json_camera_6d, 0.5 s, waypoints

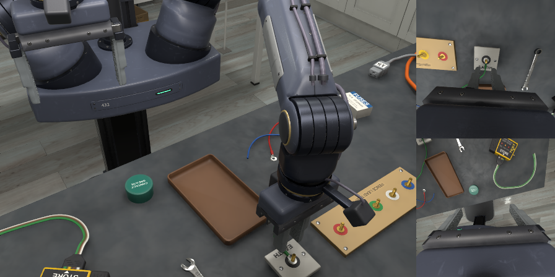R -184 -78 562, -1 76 65, -91 26 -31, 110. L 125 155 615, -1 76 65, -83 35 -43, 24. Camera 567, 1 -76 -65
{"right": {"position": [-0.184, -0.078, 0.562], "rotation": [0.403, 0.600, -0.691, -0.915, 0.256, -0.312], "gripper": 0.110}, "left": {"position": [0.125, 0.155, 0.615], "rotation": [0.557, 0.544, -0.627, -0.830, 0.354, -0.430], "gripper": 0.024}}

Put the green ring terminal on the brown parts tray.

{"right": {"position": [-0.184, -0.077, 0.562], "rotation": [0.403, 0.599, -0.692, -0.915, 0.256, -0.312], "gripper": 0.110}, "left": {"position": [0.125, 0.177, 0.634], "rotation": [0.557, 0.547, -0.625, -0.830, 0.356, -0.428], "gripper": 0.024}}
